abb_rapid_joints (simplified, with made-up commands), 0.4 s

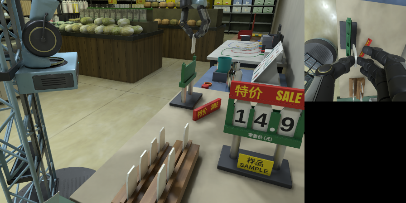R joints -12 19 -14 101 0 56 40, 705 -16 345, 8 -8 -99, 75 -65 11, 0, tips 0 -12 176, 30 26 178, 0 11 177, -30 25 178. Torso joints 507. Camera 228 -975 466, 25 88 -40, 96 -28 0
MoveAbsJ [-12.1,18.9,-14.3,100.6,0.1,56.3,39.9], v10, fine, tool0;
g_MoveTo 0.0;
Set_thumb [0.0,-11.5,175.7];
Set_index [30.3,25.6,178.4];
Set_middle [0.0,11.0,177.3];
Set_ring [-30.3,25.1,177.9];
Set_torso [506.7];

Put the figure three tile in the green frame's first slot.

MoveAbsJ [-15.7,23.8,-13.1,97.2,0.2,54.9,45.6], v200, fine, tool0;
Set_thumb [0.0,1.2,170.0];
Set_index [30.3,25.2,178.4];
Set_middle [0.0,-5.9,169.3];
Set_ring [-30.3,24.9,178.6];
